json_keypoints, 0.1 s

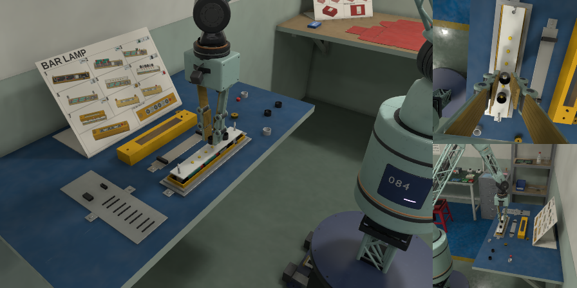R 413 -491 868, 0 0 -100, 0 -100 0, 25. Base. Camera 1061 3 1408, -66 -49 -58, -60 80 0
{"arm": {"points": [412.4, -490.6, 987.8, 412.9, -468.4, 867.7, 412.7, -512.9, 867.8]}, "base": [0.0, 0.0, 0.000]}

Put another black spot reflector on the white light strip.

{"arm": {"points": [412.5, -490.4, 978.7, 412.9, -472.7, 858.7, 412.7, -508.7, 858.8]}, "base": [0.0, 0.1, 0.000]}
